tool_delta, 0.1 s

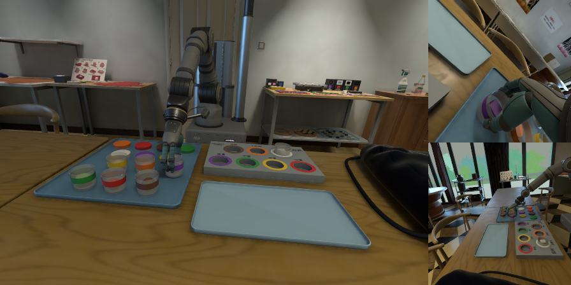R -100 259 502, 0 100 0, -19 0 -98, 45, tips 13 10 105, 20 67 105, 5 67 105. Base. Camera 299, 2 36 93, 100 -4 0

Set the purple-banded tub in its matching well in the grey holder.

R518488472500500494485t501511499i499494500m500494499 B500500500
